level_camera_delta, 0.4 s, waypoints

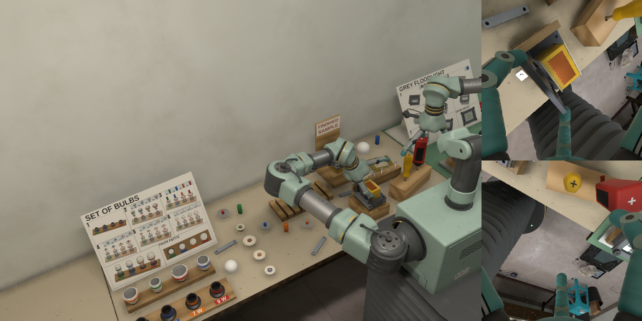R 554 1070 1294, 0 100 0, 90 0 44, 142, tips 0 -112 126, 62 35 146, -61 35 146. L 335 1182 1250, 45 86 22, 77 -50 38, 136, tips 0 112 126, 54 -24 148, -53 -24 148. Base. Camera 1344, -7 63 77, 99 12 0

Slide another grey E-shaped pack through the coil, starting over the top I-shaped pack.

R499500500t500500501i500500500m500500500 L466529485500500500485i479504500m521503499 B500500500
